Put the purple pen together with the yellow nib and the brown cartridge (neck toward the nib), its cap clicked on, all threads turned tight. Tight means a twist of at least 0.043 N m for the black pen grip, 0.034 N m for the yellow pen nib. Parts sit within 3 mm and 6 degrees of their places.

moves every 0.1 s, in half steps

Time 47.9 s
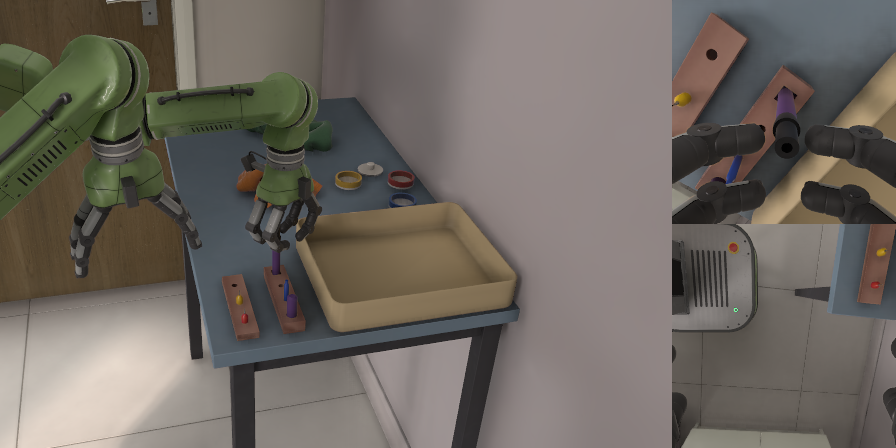C532 R441646451502599514592493539126t518426647i518574647m482574647r482426647e386616398 L487680510500600500563500578021t519518630i518482630m482482631r482518630e410618504

L498498499
hold
hold
hold
L498482501
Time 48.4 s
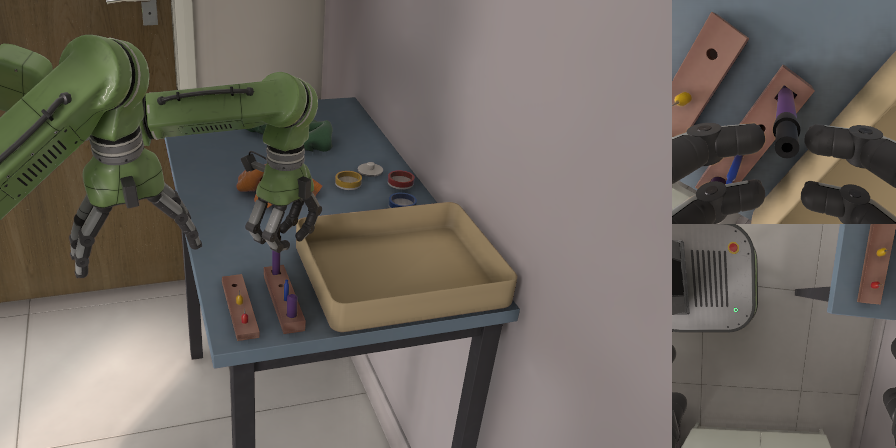C532 R441646451502599514592493539126t518426647i518574647m482574647r482426647e386616398 L487680510500600500563500578021t519518630i518482630m482482631r482518630e410618504

L496466499500498500500
L491462489500488500500e495494496
L484468478500472500500e490498493
L475480472500444500500
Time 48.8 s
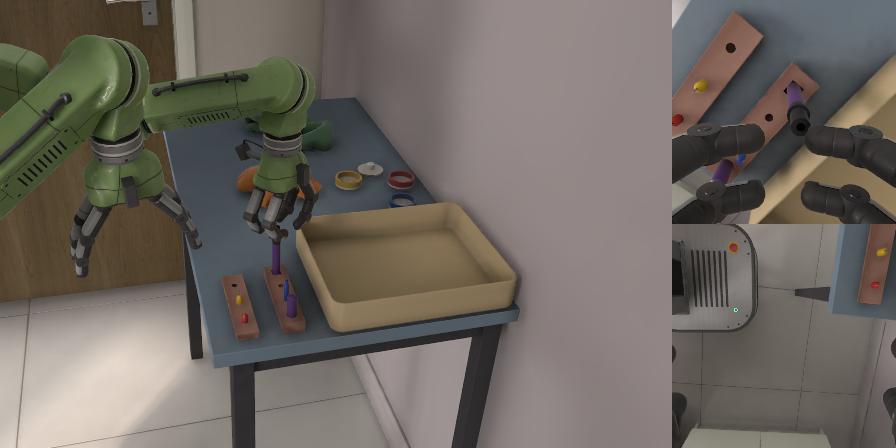C532 R441646451502599514592493539126t518426647i518574647m482574647r482426647e386616398 L486673507500600500554500584021t519518630i518482630m482482631r482518630e408617503

L471492470499418502500
L472504477499404502500
L476510482500400500500
L474516488500398500500
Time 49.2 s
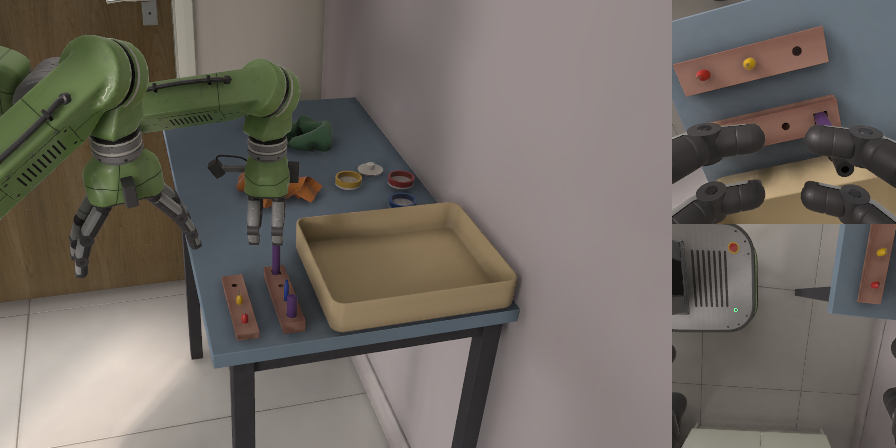C532 R441646451502599514592493539126t518426647i518574647m482574647r482426647e386616398 L480673502500600500489500599021t519518630i518482630m482482631r482518630e403616501

L474520490500400500500
L475524492500400500500
L475526494500398500500
L473530492498398499500
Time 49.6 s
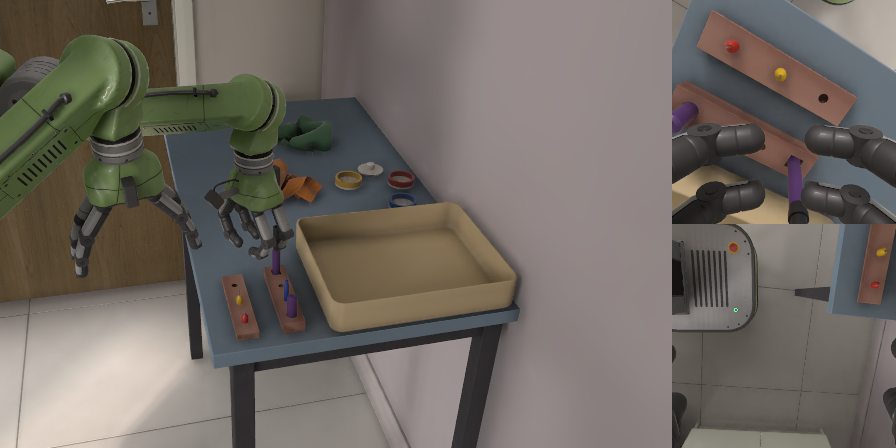C532 R441646451502599514592493539126t518426647i518574647m482574647r482426647e386616398 L475679500500600500423500564021t519518630i518482630m482482631r482518630e398616500

L473536492500400500500
L475544492500400500500
L477548493500404500500e482514499
L481556494500428500500
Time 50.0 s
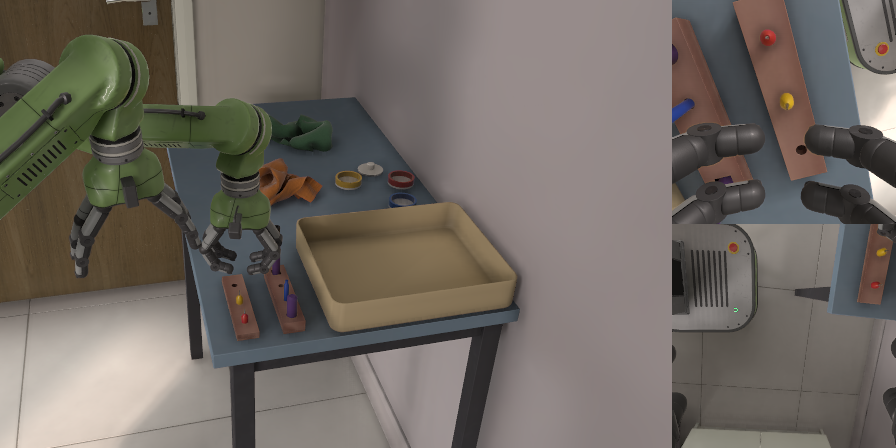C532 R441646451502599514592493539126t518426647i518574647m482574647r482426647e387616398 L470688498500600500400500494021t519518630i518482630m482482631r482518630e393618500

L489558497500454500500
L494550498501478498500
L498538499501494498500
L498524499
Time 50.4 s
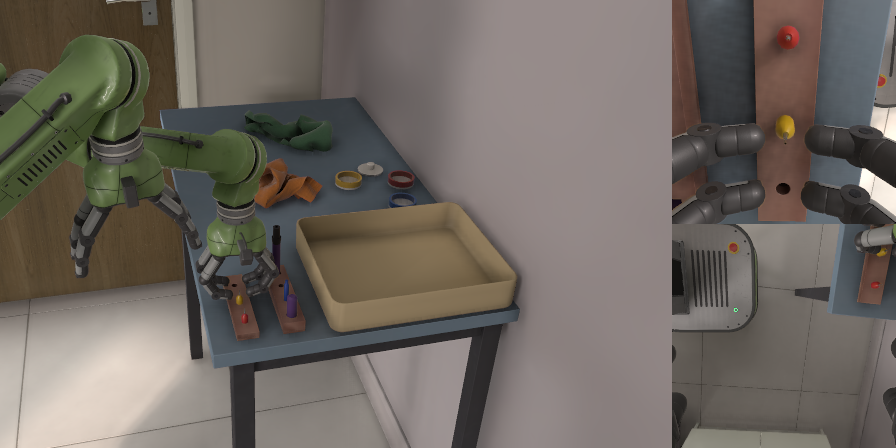C532 R441646451502599514592493539126t518426647i518574647m482574647r482426647e387616398 L469699498500600500404500473021t519518630i518482630m482482631r482518630e393621500

L498512499
hold
hold
hold
L498500501
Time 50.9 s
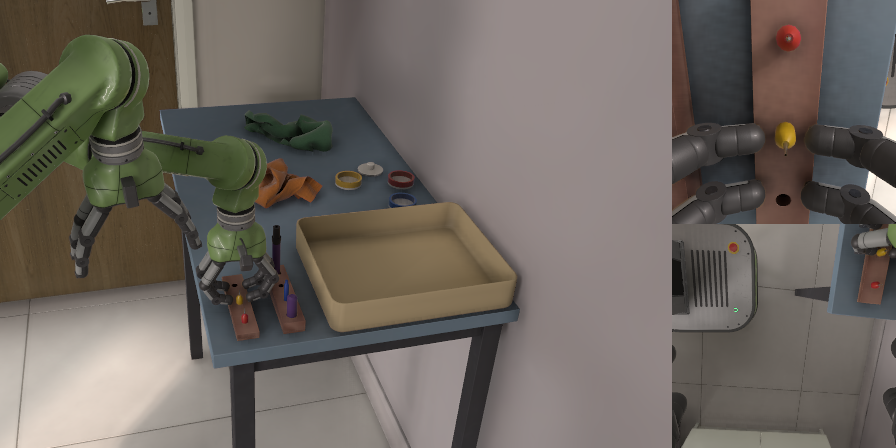C532 R441646451502599514592493539126t518426647i518574647m482574647r482426647e387616398 L469701498500600500404500473021t519518630i518482630m482482631r482518630e393621500

L498502501t500497500i500503500m500503500r500498500
Lt500495500i500505500m500505500r500495500
Li500505500m500505500
Lt500497500i500505500m500505500r500495500
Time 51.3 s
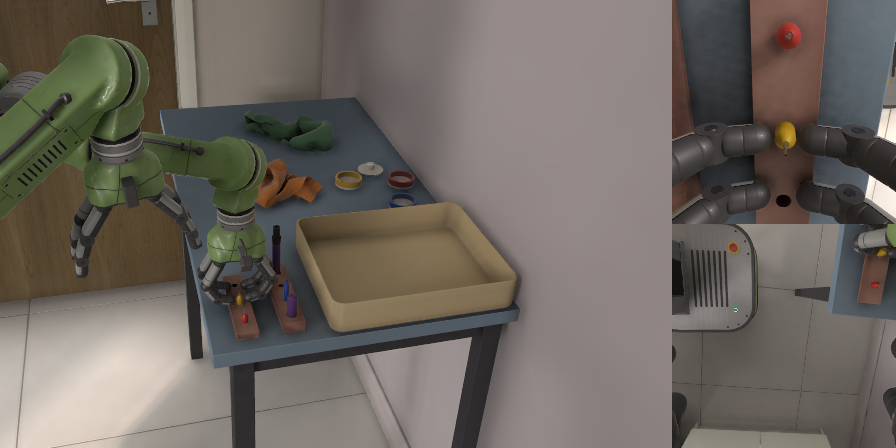C532 R441646451502599514592493539126t518426647i518574647m482574647r482426647e387616398 L468702498500600500404500473013t519514630i518486630m482486631r482515630e393622500

Lt500497500i500505500m500505500r500495500
Lt500497500i500505500m500505500r500495500
Lt500502500i500499500m500505500r500495500
Li500499500m500505500r500495500
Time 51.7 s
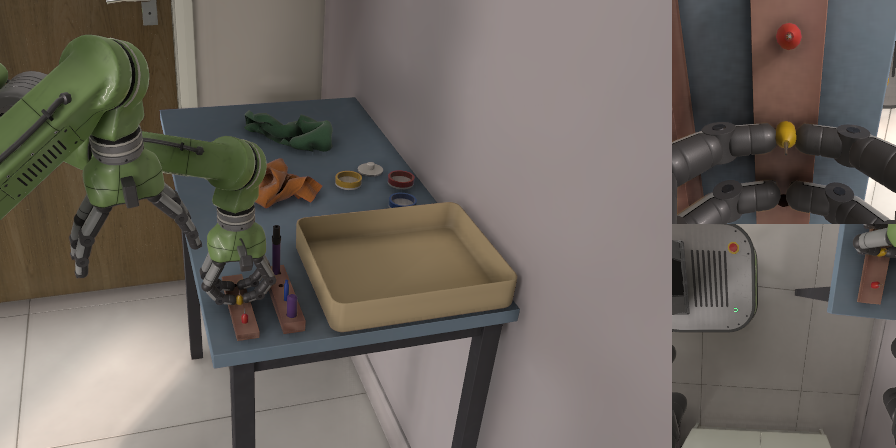C532 R441646451502599514592493539126t518426647i518574647m482574647r482426647e387616398 L469701498500600500404500473008t519512631i518488631m482491631r482510630e393622500

Lm500505500r500495500
Lt500497498i500504498m500502498r500498498
Lt500493498i500508496m500505496r500495496
Lt500492497i500511495m500508494r500492494
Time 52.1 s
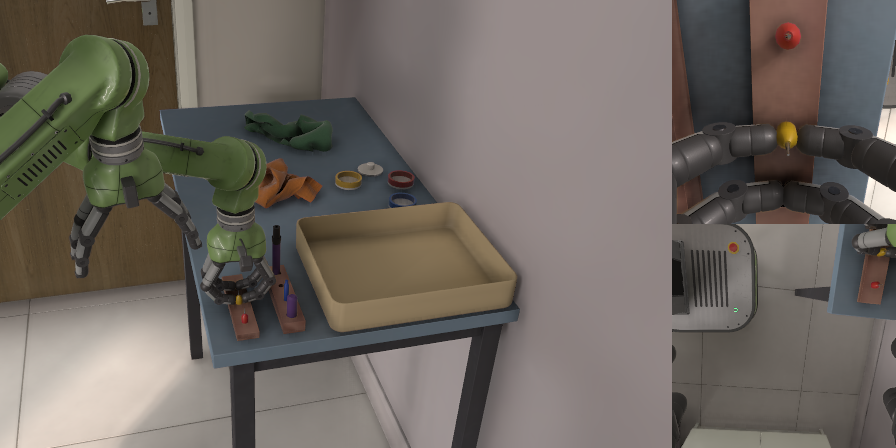C532 R441646451502599514592493539126t518426647i518574647m482574647r482426647e387616398 L468702498500600500404500473008t519513630i518489630m482494630r482507630e393622500

L498496499
L498482499
L498464501500494500500i500510495m500508496
L498444506500468500500
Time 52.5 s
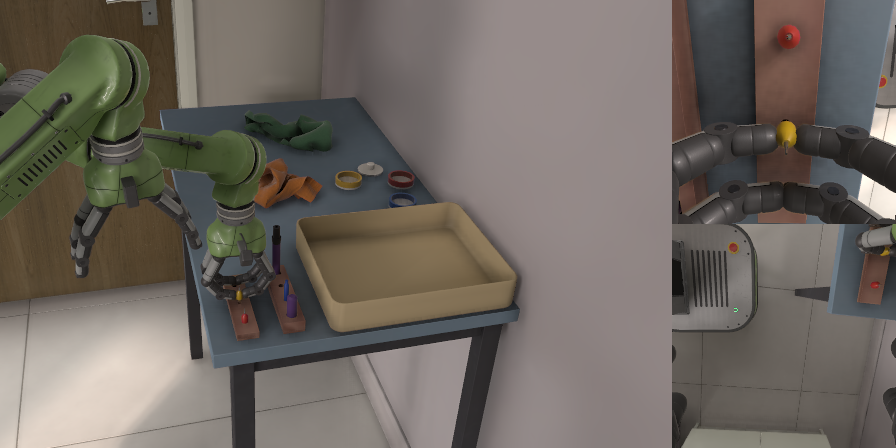C532 R441646451502599514592493539126t518426647i518574647m482574647r482426647e387616398 L469699498500600500404500472006t519512630i518490631m482494629r482506629e393620500

L501430511500440500500
L502434513500420500500
L504442514500410500500
L508450515499406502500
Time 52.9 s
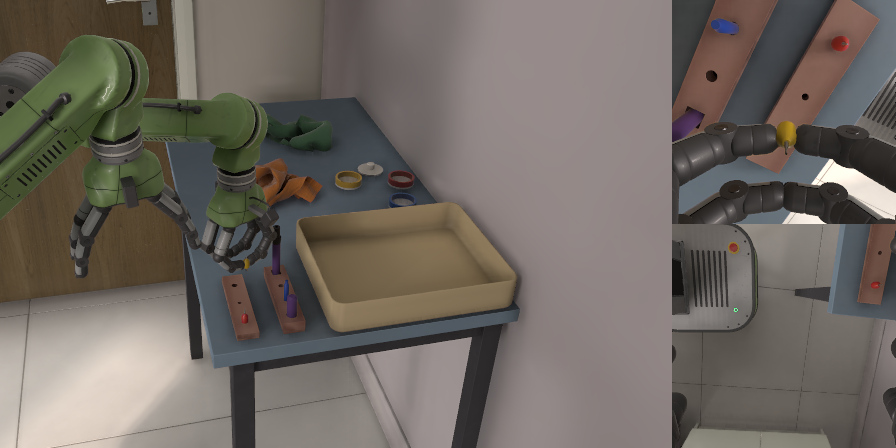C532 R441646451502599514592493539126t518426647i518574647m482574647r482426647e387616398 L469684501500600500434500425006t519512630i518490631m482494630r482506629e392614501

L512456516499404502500
L516458517500404500500
L521460521500406500500
L527462527500412500500e531474509
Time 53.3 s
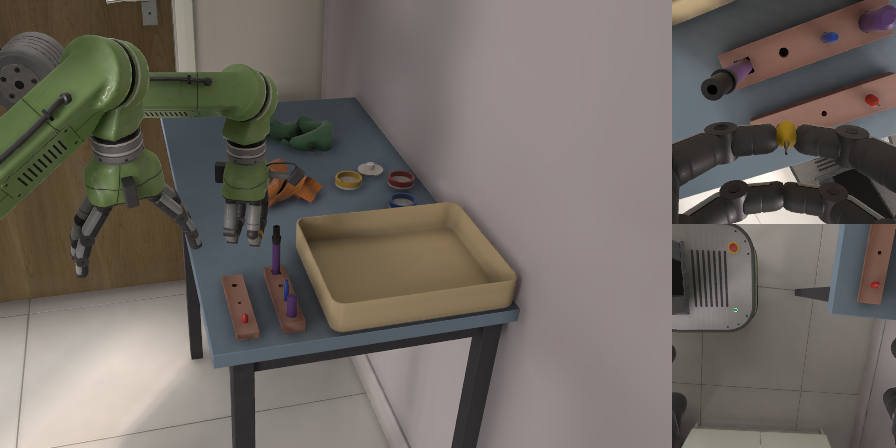C532 R441646451502599514592493539126t518426647i518574647m482574647r482426647e387616398 L473675505500600499500499400006t519512630i518490631m482494630r482506629e396606502

L532466533502424501500e534478510
L527484529502452501500
L518502522500478500500
L507510512500492500500
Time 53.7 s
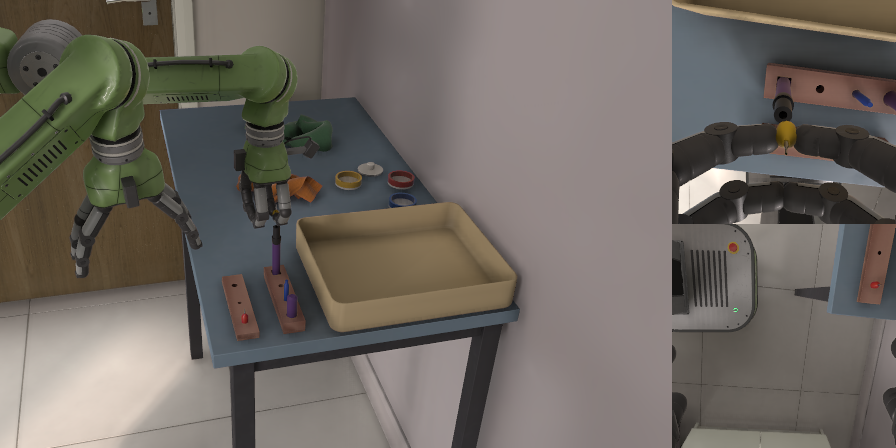C532 R441646451502599514592493539126t518426647i518574647m482574647r482426647e387616398 L479671511499600500537500407006t519512630i518490631m482494630r482506629e403603504

L499506502501498498500
hold
L498500499
hold
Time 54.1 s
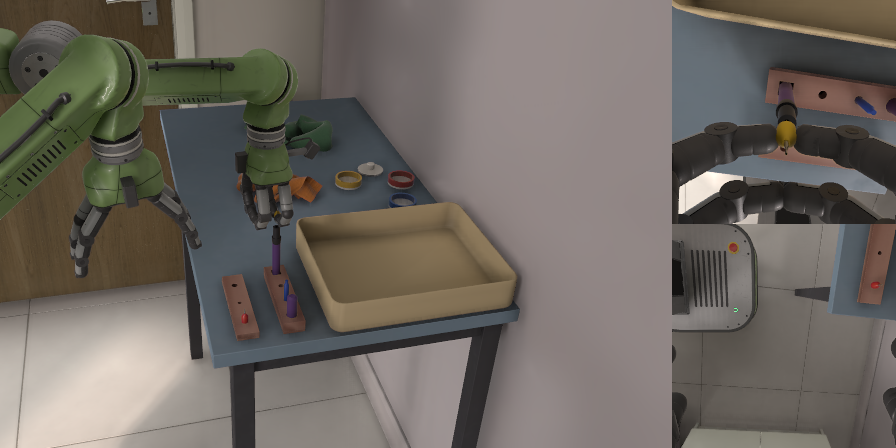C532 R441646451502599514592493539126t518426647i518574647m482574647r482426647e386616398 L479672511500600500539500408006t519512630i518490631m482494630r482506629e403604504

hold
L498504499e500490500
L497508497
L497508497
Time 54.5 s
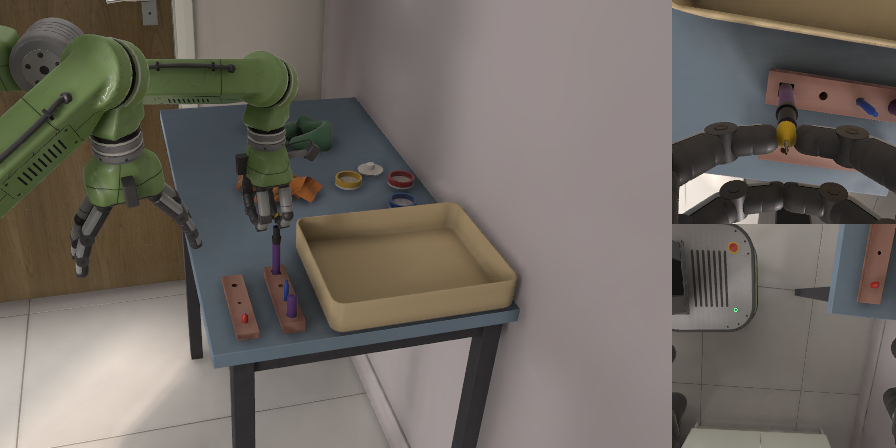C532 R441646451502599514592493539126t518426647i518574647m482574647r482426647e386616398 L479673511500600500539500408006t519512630i518490631m482494630r482506629e403603504

L496508499
hold
hold
L498504499
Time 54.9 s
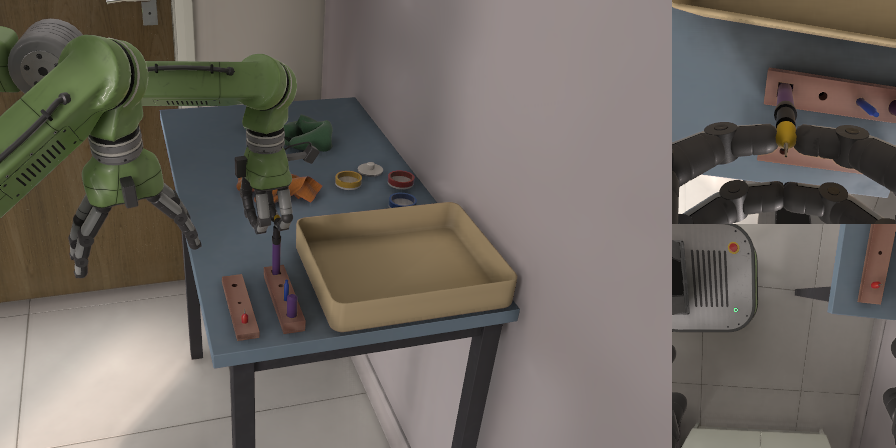C532 R441646451502599514592493539126t518426647i518574647m482574647r482426647e386616398 L479674511500600500539500408006t519512630i518490630m482494630r482506629e403603504

hold
hold
L496498501
L496494501
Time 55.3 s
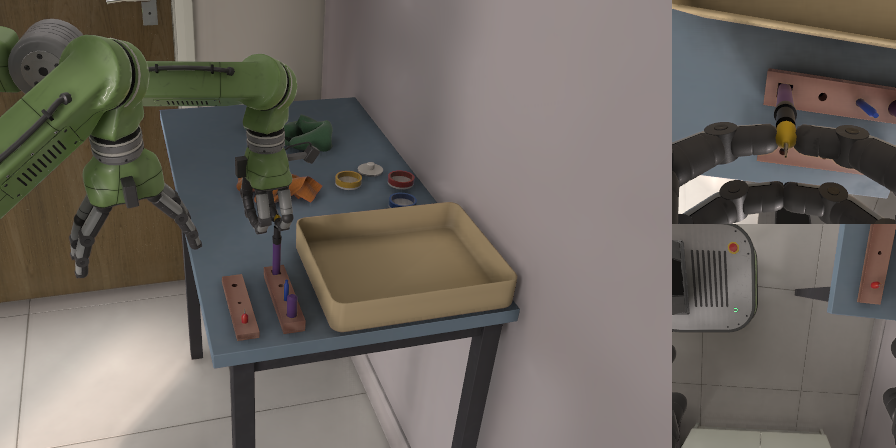C532 R441646451502599514592493539126t518426647i518574647m482574647r482426647e386616398 L479674511500600500539500408006t519512630i518490630m482494630r482506629e403603504

L498492499
L498490499
hold
hold
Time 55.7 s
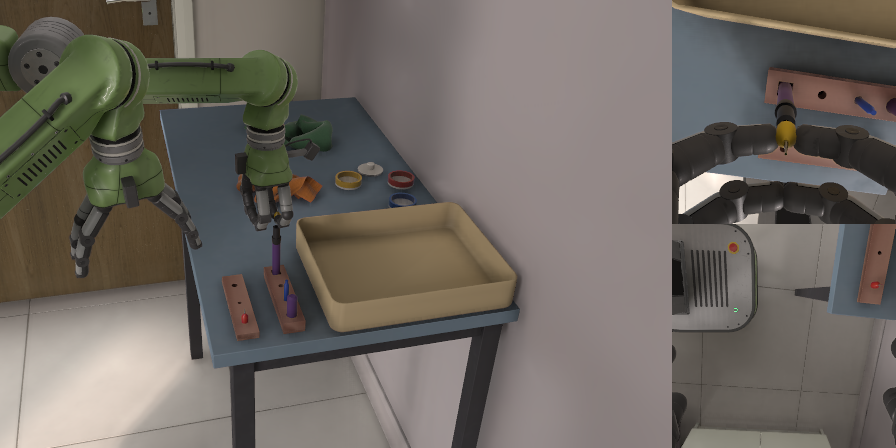C532 R441646451502599514592493539126t518426647i518574647m482574647r482426647e386616398 L479673511500600500539500408006t519512630i518490631m482494630r482506629e403602504

hold
hold
L498504499
L498508499e500510500
Re502500501 L498508499e500516500
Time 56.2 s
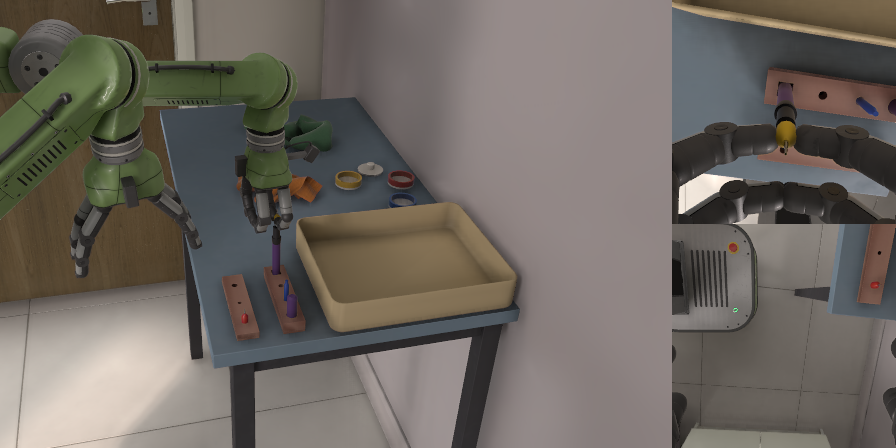C532 R441646451502599514592493539126t518426647i518574647m482574647r482426647e386616398 L479674511500600500539500408006t519512630i518490631m482494630r482506629e403603504

L496506499
hold
L498500499
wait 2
L498502499t500493496i500512493m500509494r500491495
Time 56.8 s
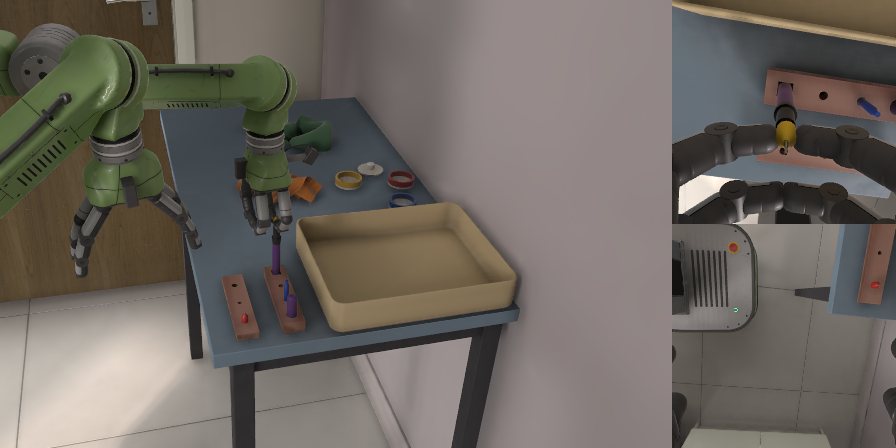C532 R441646451502599514592493539126t518426647i518574647m482574647r482426647e386616398 L479675511500600500539500408006t519512630i518490631m482494630r482506629e403605504

L498506499t500492496i500513492m500510494r500490494
L498506499
L498504501500504500500
L497504503500524500500m500510494r500490494
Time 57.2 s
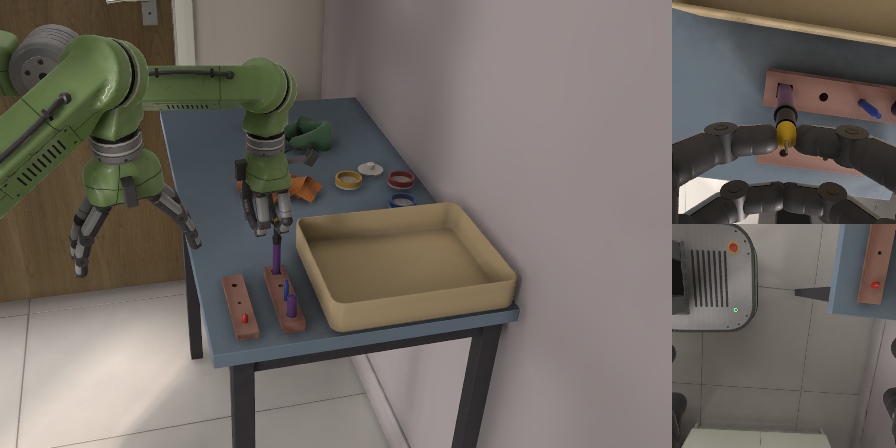C532 R441646451502599514592493539126t518426647i518574647m482574647r482426647e386616398 L479675511500600500538500408006t519511630i518490630m482495629r482506629e403605504

L496504507500550500500
L496504513499580502500
L497504516499604502500
L501504517500614500500
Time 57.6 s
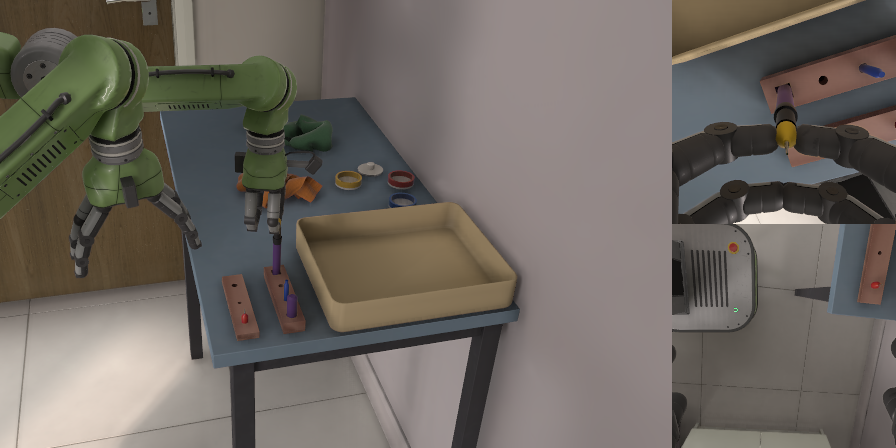C532 R441646451502599514592493539126t518426647i518574647m482574647r482426647e386616398 L479675513500600500484500401006t519512630i518490630m482495629r482506629e403607505

L505504518500618500500
L508502515499618502500
L511502512499618502500
L514502508500618500500
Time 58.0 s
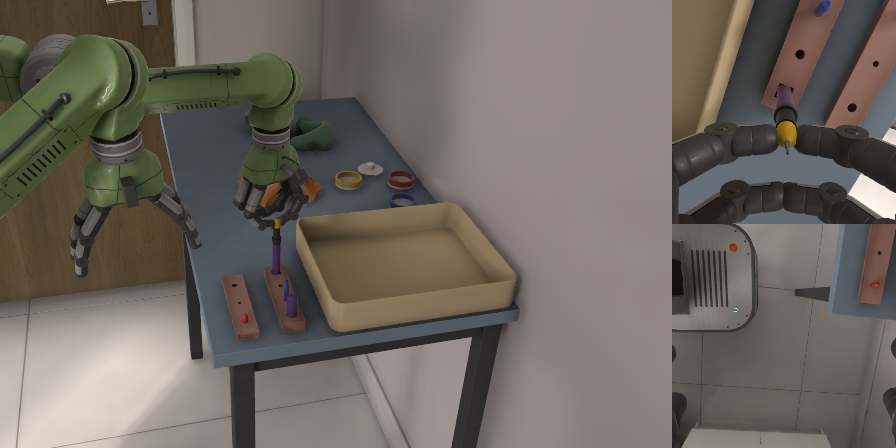C532 R441646451502599514592493539126t518426647i518574647m482574647r482426647e386616398 L481675516500600500420500440006t519512630i518490630m482495629r482506629e405609506

L515502505500618500500
L515502500502616501500
L514502496500616500500
L513502491500616500500
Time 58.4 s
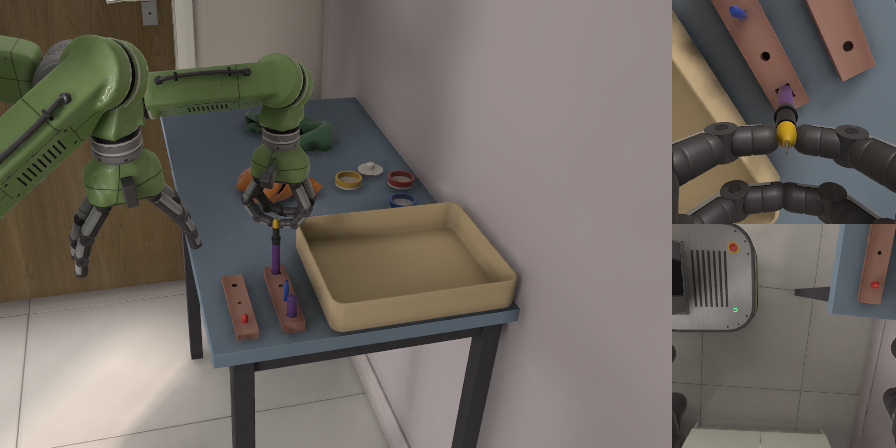C532 R441646451502599514592493539126t518426647i518574647m482574647r482426647e386616398 L485675517500600500406500535006t519512630i518490630m482495629r482506629e409611507

L512502489500616500500
L508502486500618500500
L505502483501616498500
L501502482501616498500
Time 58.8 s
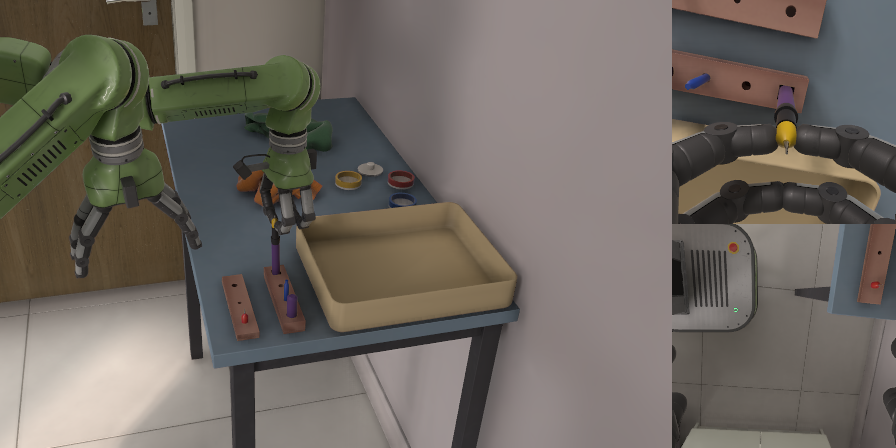C532 R441646451502599514592493539126t518426647i518574647m482574647r482426647e386616398 L488676514500600500467500594006t519512630i518490630m482495629r482506629e411613506

L497502482500616500500
L495502482500616500500
L491500483500616500500
L486500485500616500500
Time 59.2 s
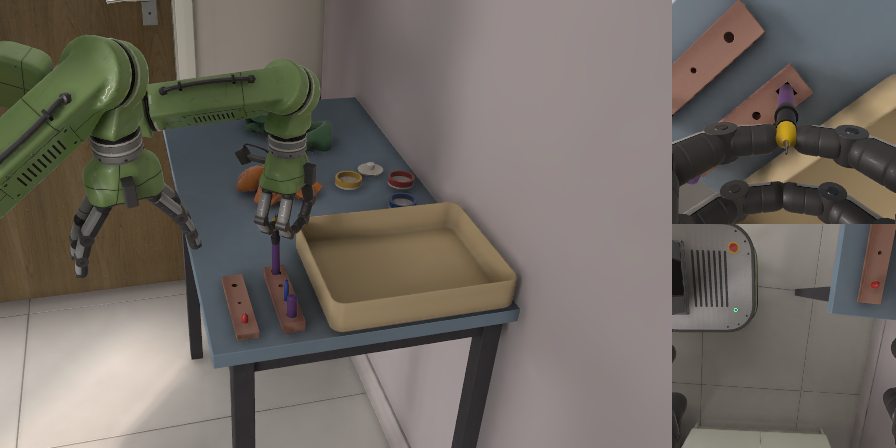C532 R441646451502599514592493539126t518426647i518574647m482574647r482426647e386616398 L487676510500600500552500586006t519512630i518490630m482495629r482506629e411616504

L483500488501616498500
L481500492501616498500
L481500494500612500500t500494497i500510495m500508496r500492496
L484500497500592500500t500498499i500504499m500503499r500497499
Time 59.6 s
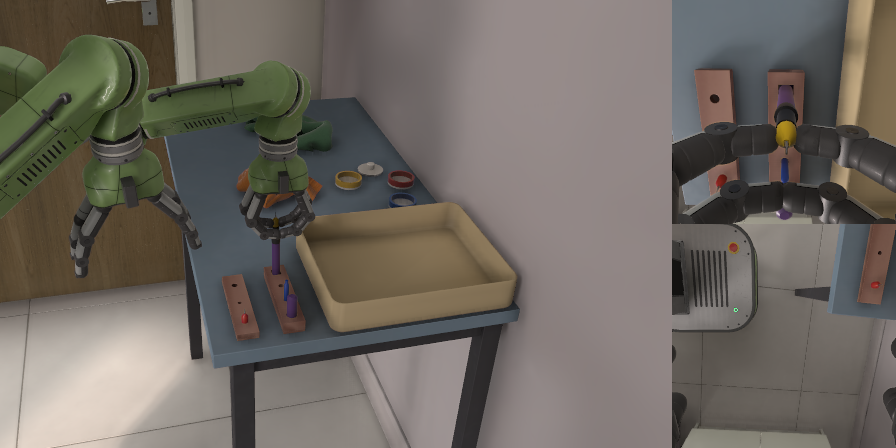C532 R441646451502599514592493539126t518426647i518574647m482574647r482426647e386616398 L484676508500600500599500516006t519512630i518490630m482495629r482506629e407620503

L487500500500564500500t500501500i500499500m500499500r500501500
L491500501500536500500t500501500
Lt500502499i500498499m500498499r500502499
Lt500502500i500498500
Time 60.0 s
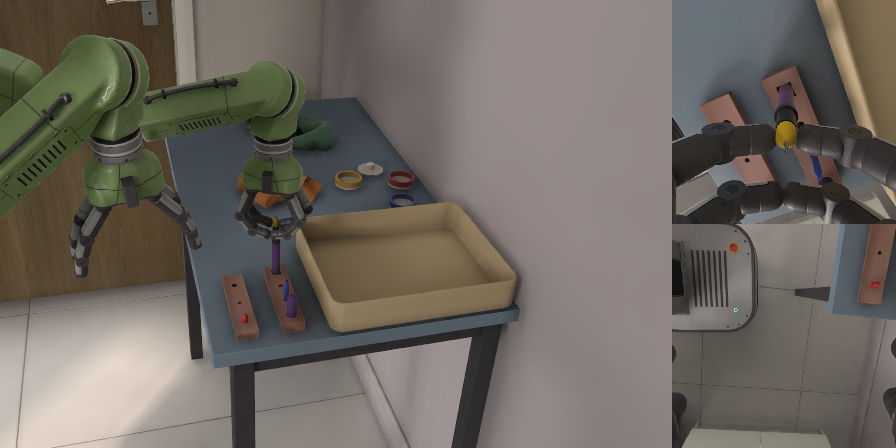C532 R441646451502599514592493539126t518426647i518574647m482574647r482426647e386616398 L482676508500600500599500485009t519513630i518488630m482493630r482507629e406622503

Lt500506500i500494500m500493500r500507500
Lt500506501i500493500m500490501r500510501
L501498498500486500500t500503500i500495500
L504498499500464500500i500498500r500505501
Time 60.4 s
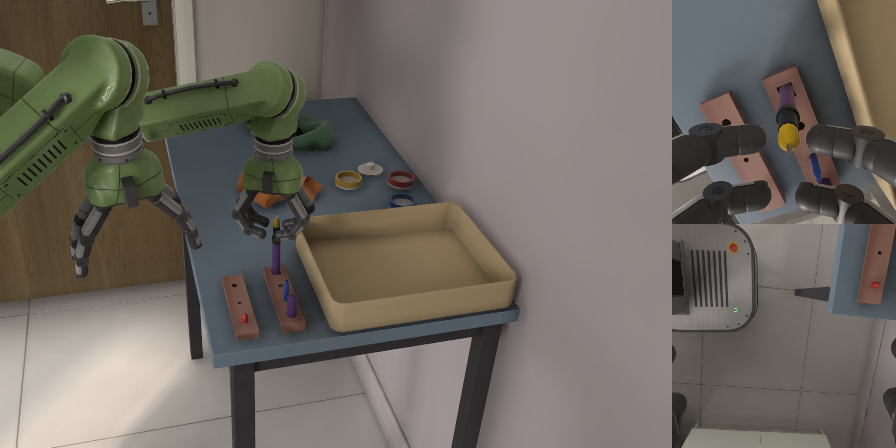C532 R441646451502599514592493539126t518426647i518574647m482574647r482426647e386616398 L483676508500600500599500489022t519519630i518482630m482484630r482516630e406622503

L510498501500436500500
L513498504500408500500m500499500
L513500506500392500500m500499500
L514498508500386500500
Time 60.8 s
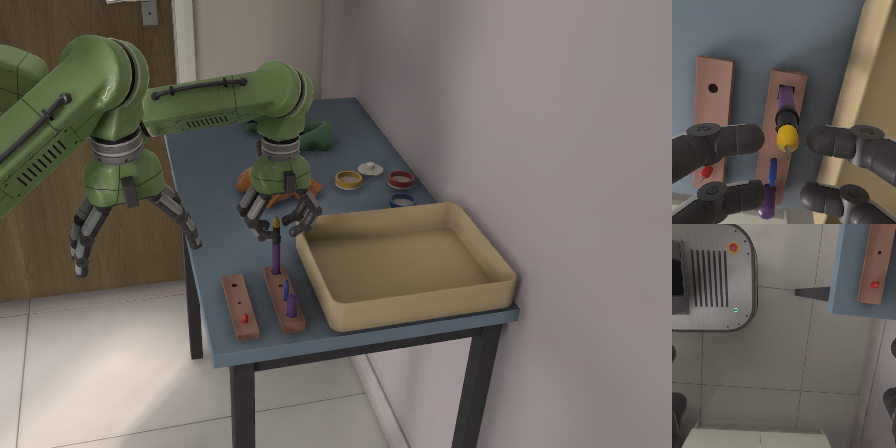C532 R441646451502599514592493539126t518426647i518574647m482574647r482426647e386616398 L486676509500600500587500550022t519519630i518481630m482482631r482518630e409618504

L511498512500386500500
L508498515500386500500
L504498516500386500500
L501498517501386498500
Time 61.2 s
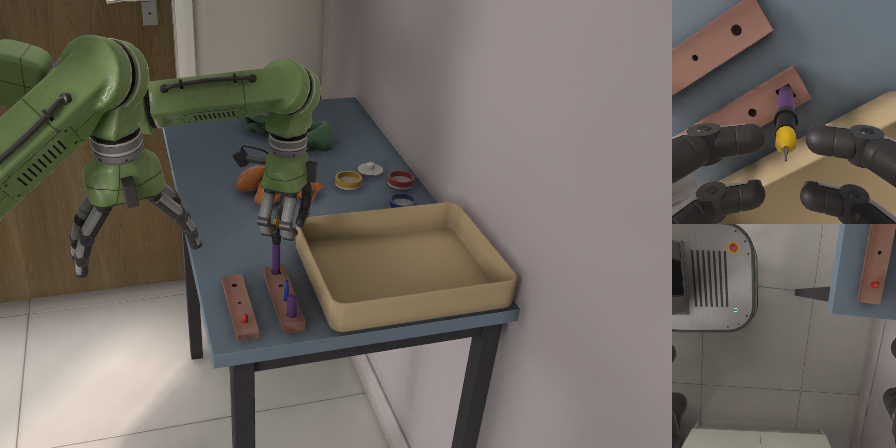C532 R441646451502599514592493539126t518426647i518574647m482574647r482426647e386616398 L488676512500600500518500598022t519519630i518481630m482482631r482518630e411614505

L497498518501386498500
L492498519500386500500
L489498515500386500500
L488500513500386500500
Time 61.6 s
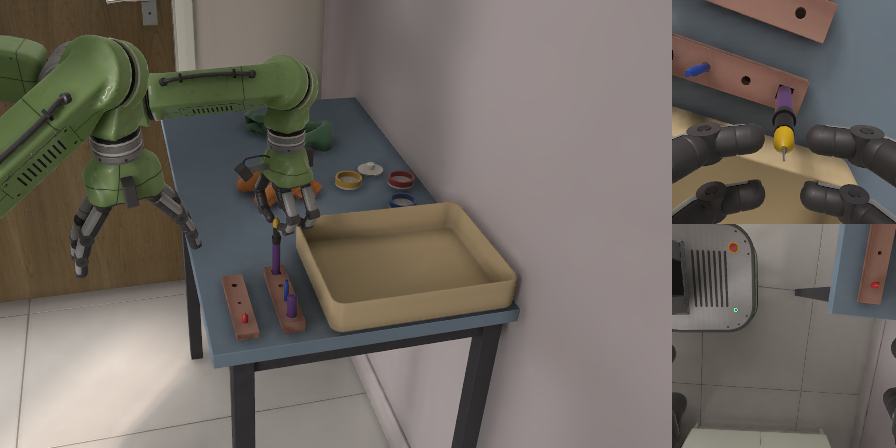C532 R441646451502599514592493539126t518426647i518574647m482574647r482426647e386616398 L487676516500600500436500577022t519519630i518481630m482482631r482518630e410611506

L484498510500386500500e491496503
L481498509500386500500
L482498505500388500500
L479500500500386500500
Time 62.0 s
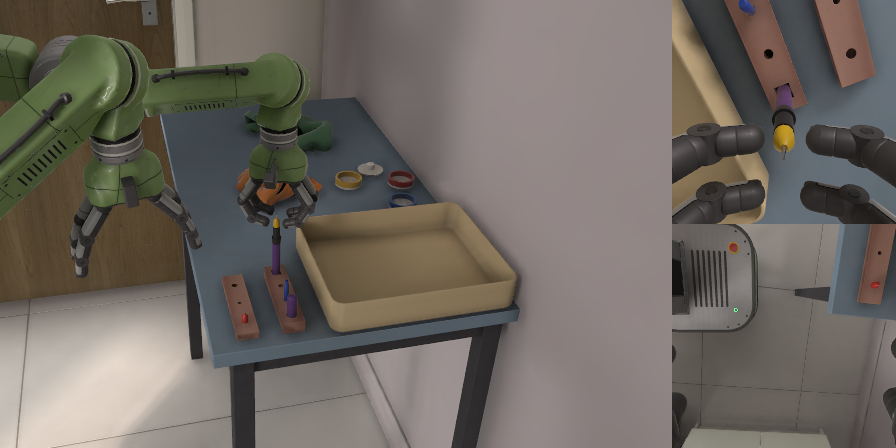C532 R441646451502599514592493539126t518426647i518574647m482574647r482426647e386616398 L484675517500600500400500502022t519519630i518481630m482482631r482518630e407609507

L480498496500386500500
L481498492500386500500
L485498489500386500500
L486500485500386500500
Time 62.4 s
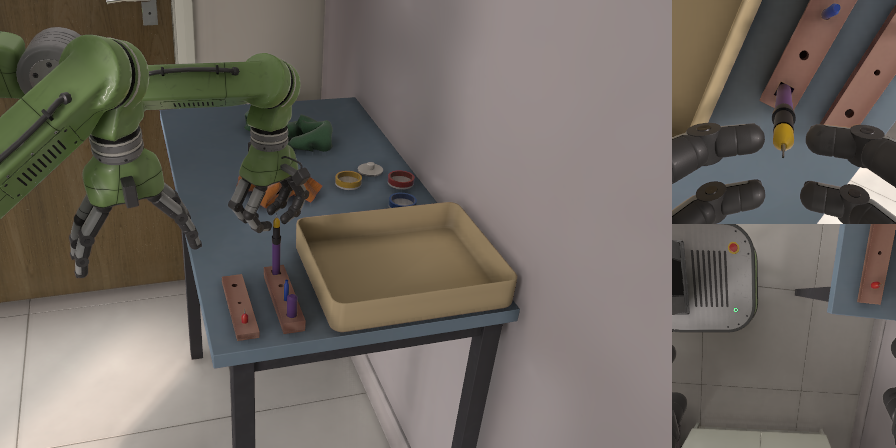C532 R441646451502599514592493539126t518426647i518574647m482574647r482426647e386616398 L480675516500600500434500425022t519519630i518481630m482482631r482518630e404606506

L490498484500386500500e493498496
L493498483500386500500e495502494
L496498484500400500500e499496496
L498500487500422500500e501498496
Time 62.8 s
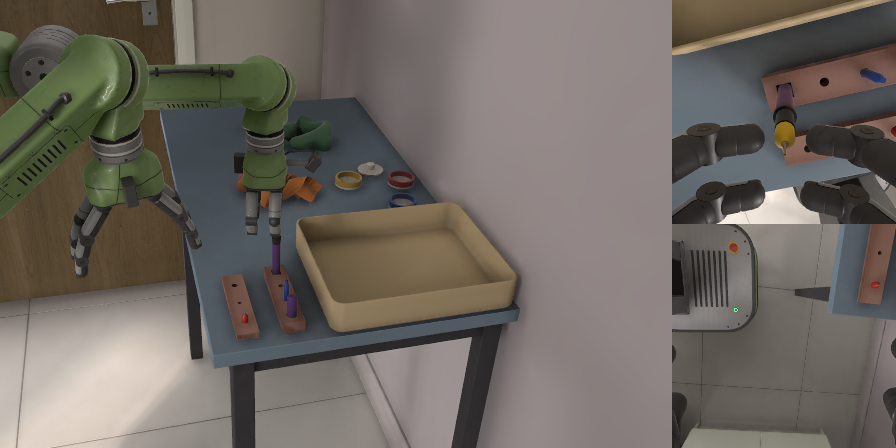C532 R441646451502599514592493539126t518426647i518574647m482574647r482426647e386616398 L479675512500600500510500400022t519519630i518481630m482482631r482518630e402605504

L499500491500450500500e501508498
L499498496498478499500e500508500
hold
L498498501
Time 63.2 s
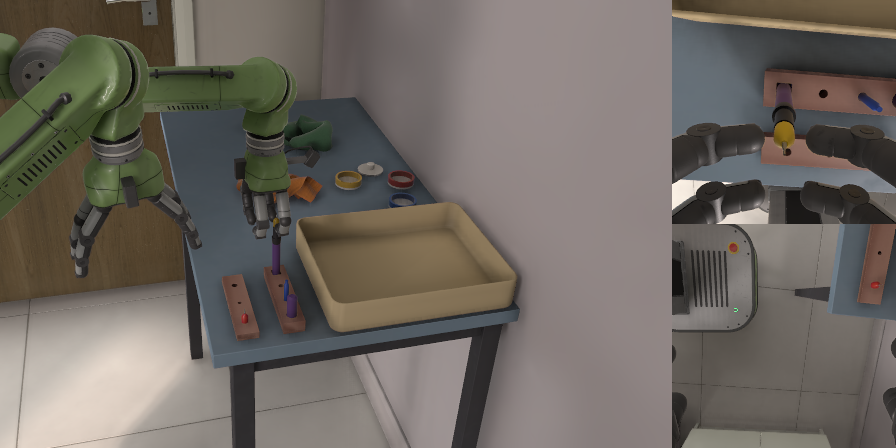C532 R441646451502599514592493539126t518426647i518574647m482574647r482426647e386616398 L479675511500600499533499405022t519519630i518481630m482482631r482518630e402606504

hold
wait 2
L500498500t500497500i500503500m500503500r500498500
Lt500495500i500505500m500505500r500495500
Lm500505500
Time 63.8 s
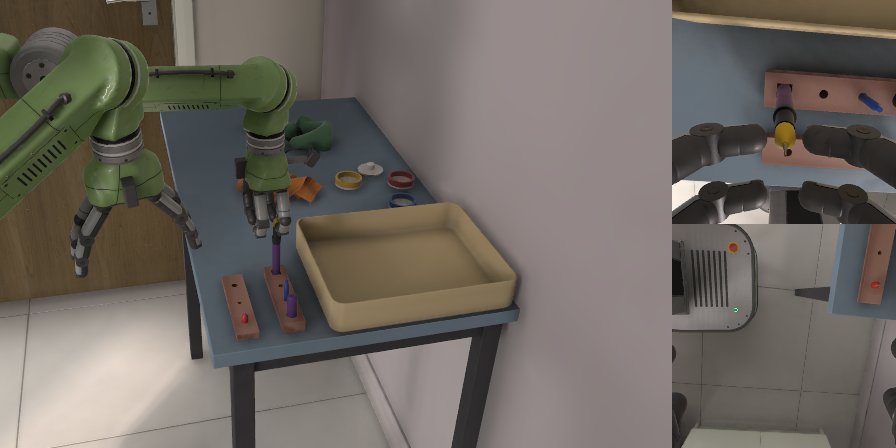C532 R441646451502599514592493539126t518426647i518574647m482574647r482426647e386616398 L479675511500600499532499405016t519516630i518484630m482484631r482516630e403606504

Lt500497500i500505500m500505500r500495500
Lt500497500i500505500m500505500r500495500
Li500505500m500505500r500495500
Lt500502500i500501500m500505500r500495500
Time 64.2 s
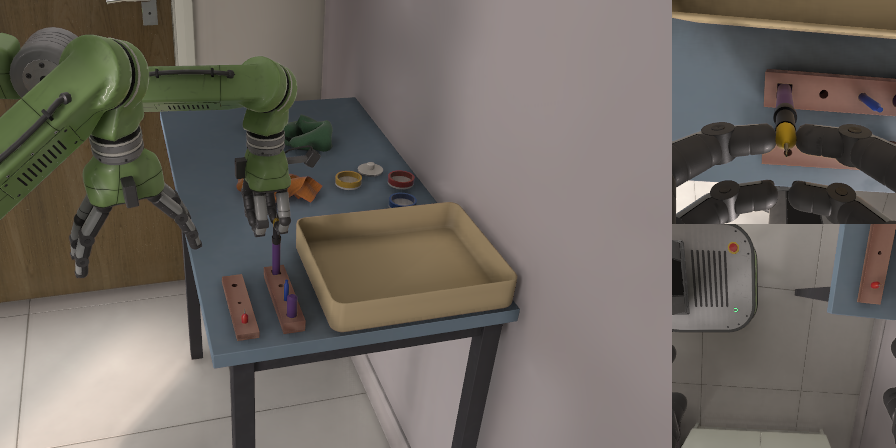C532 R441646451502599514592493539126t518426647i518574647m482574647r482426647e386616398 L479675511500600499532499405009t519513631i518488631m482490631r482510630e403606504

Li500499500m500505500r500495500
Lt499500500i500501499m500501500r500499500
Lt500494498i500508496m500505496r500495496
Lt500490495i500514492m500511492r500489492
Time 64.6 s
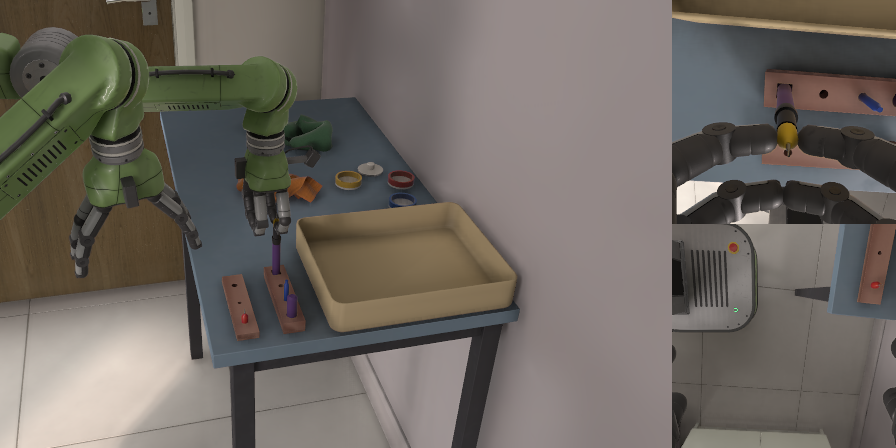C532 R441646451502599514592493539126t518426647i518574647m482574647r482426647e386616398 L479675511500600499532499405008t518513630i518489630m482493630r482507630e403606504

Lt500488494i500517490m500515490r500486490
L498498501500504500500m500514491
L497498503500524500500i500517490r500487492
L498498508500550500500
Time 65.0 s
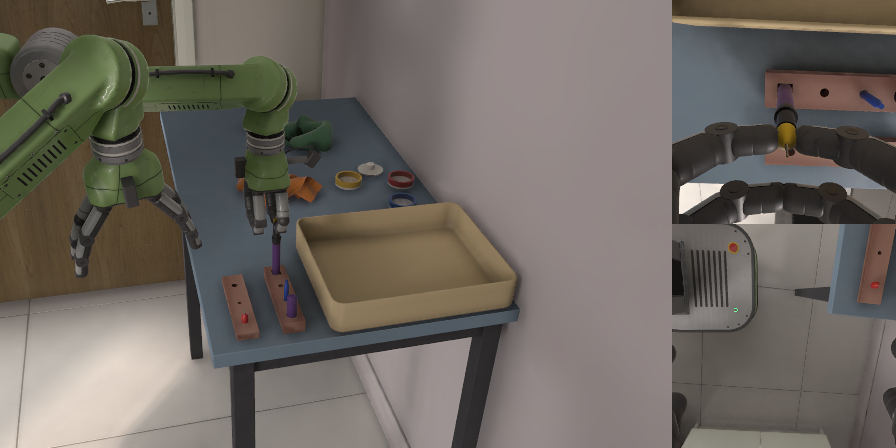C532 R441646451502599514592493539126t518426647i518574647m482574647r482426647e386616398 L479675512500600499529500404006t518512630i518490630m482495629r482505628e403606504

L498498512500580500500
L501498517500602500500
L503500518500612500500
L508500515500614500500
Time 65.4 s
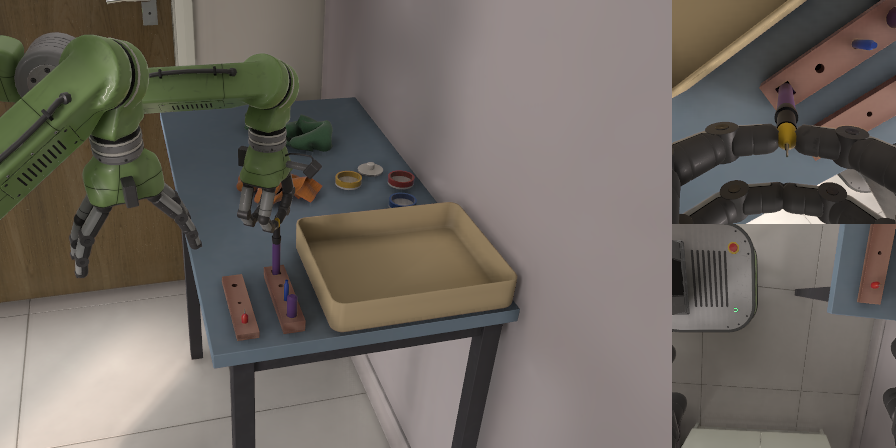C532 R441646451502599514592493539126t518426647i518574647m482574647r482426647e386616398 L480675515499600500456500410006t518512630i518490631m482495629r482505628e403609505

L511500512500614500500
L512498510500614500500
L513498506498614499500
L516500503498616499500
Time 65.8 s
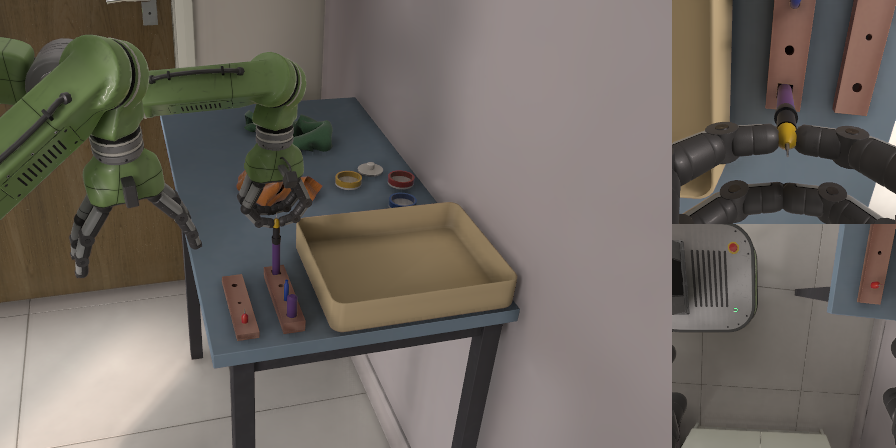C532 R441646451502599514592493539126t518426647i518574647m482574647r482426647e386616398 L483675517500600500403500475006t518512630i518490631m482495629r482505628e406611507

L515500498500616500500
L514498494500614500500
L513498491500614500500
L512500489501614498500
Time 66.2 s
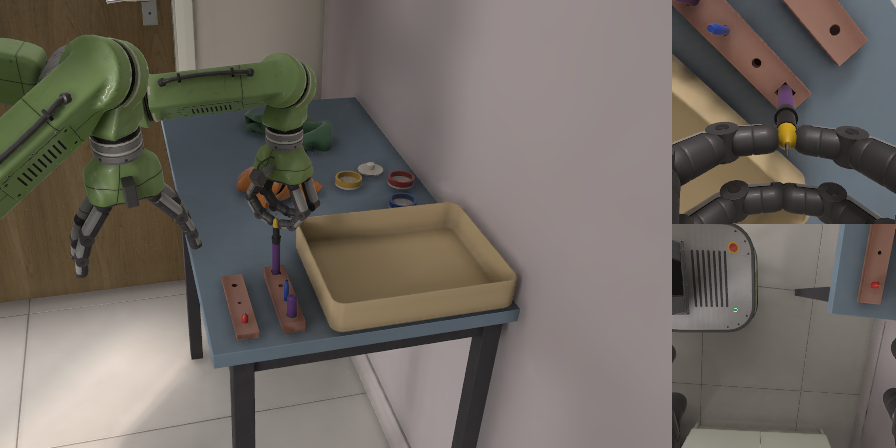C532 R441646451502599514592493539126t518426647i518574647m482574647r482426647e386616398 L486675517500600500418500558006t518512630i518490631m482495629r482505628e410613507

L508498486501614498500
L505498483500614500500
L501500482500614500500
L499500483500616500500
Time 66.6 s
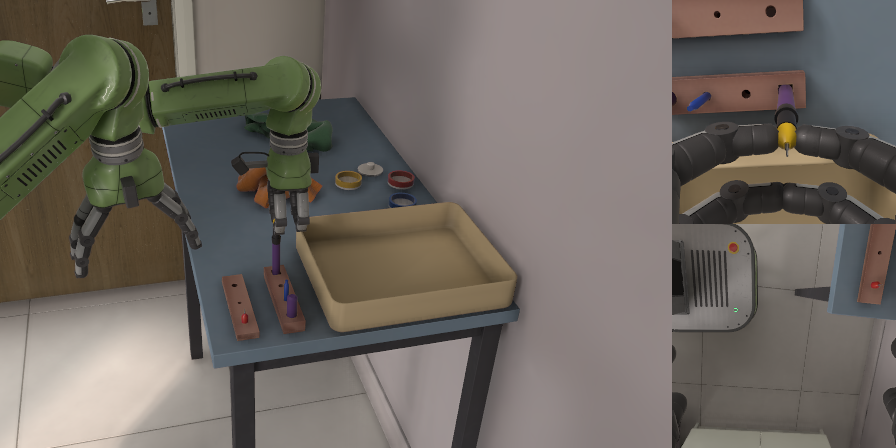C532 R441646451502599514592493539126t518426647i518574647m482574647r482426647e386616398 L488675513500600500491500600006t518512630i518490631m482495629r482505628e411615505

L495500484500616500500
L490500484500614500500
L486500485500614500500
L483500488500614500500
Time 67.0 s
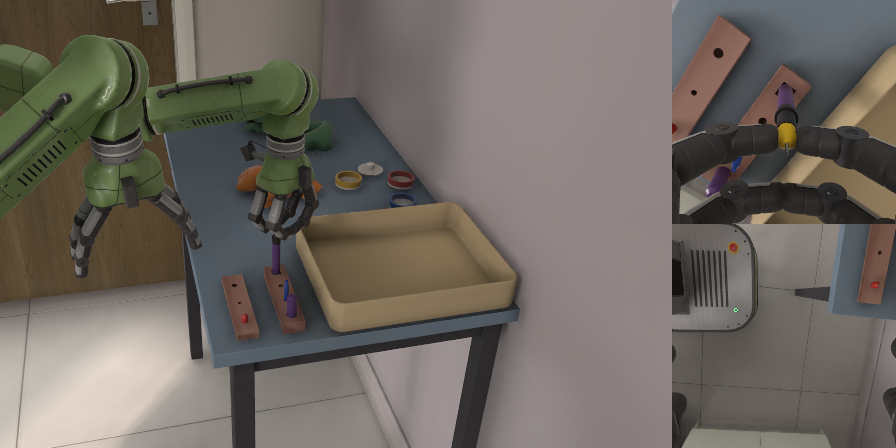C532 R441646451502599514592493539126t518426647i518574647m482574647r482426647e386616398 L487675509500600500571500571006t518512630i518490631m482495629r482505628e410618504

L481500492500614500500
L483500495500610500500t500492495i500513492m500511494r500490494
L484500497500588500500t500497498i500505497m500504498r500496498
L487498500500564500500t500501500i500500501m500499500r500501500
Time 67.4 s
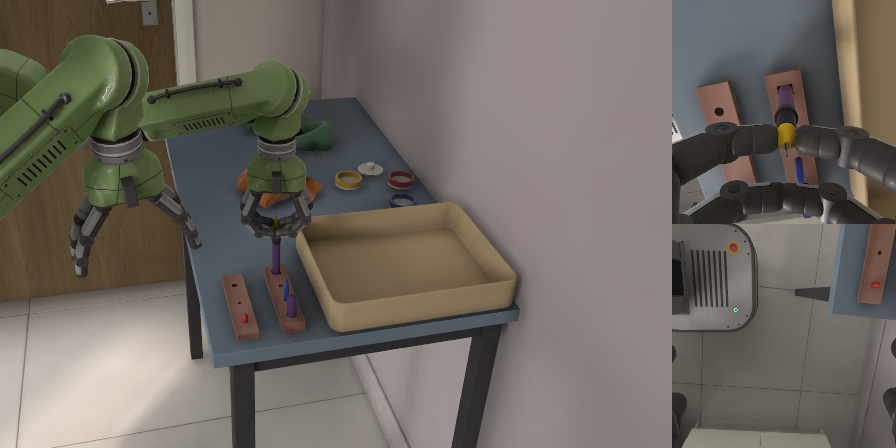C532 R441646451502599514592493539126t518426647i518574647m482574647r482426647e386616398 L483675508500600500600500500006t518512630i518490631m482494629r482506629e407622503

L494500500500534500500t500501500i500499500
L498500501500510500500t500502500i500498500m500498500r500502500
Lt500502500i500498500r500502500e499514502
Lt500506500i500494500m500493500r500507500
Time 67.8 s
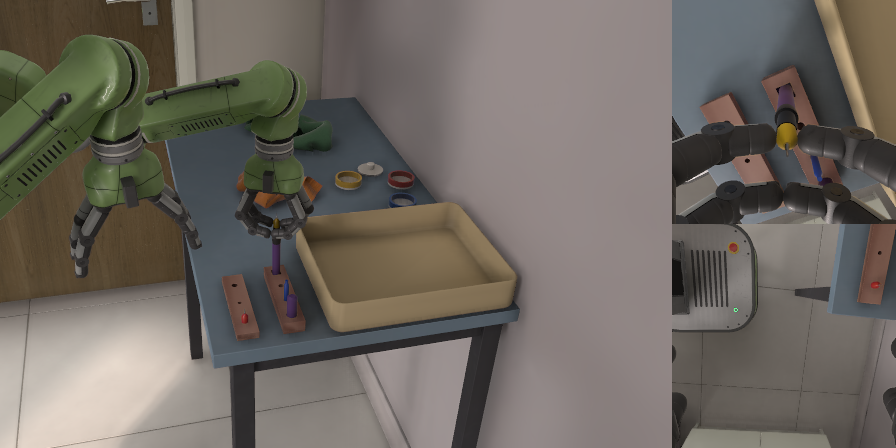C532 R441646451502599514592493539126t518426647i518574647m482574647r482426647e386616398 L483676508500600500599500484011t518515631i518488631m482492630r482508629e406623503

Lt500506500i500493500m500490501r500509501
Lt500503500r500508501
L501498498500488500500i500498500r500505501
L502498499500464500500t500499500
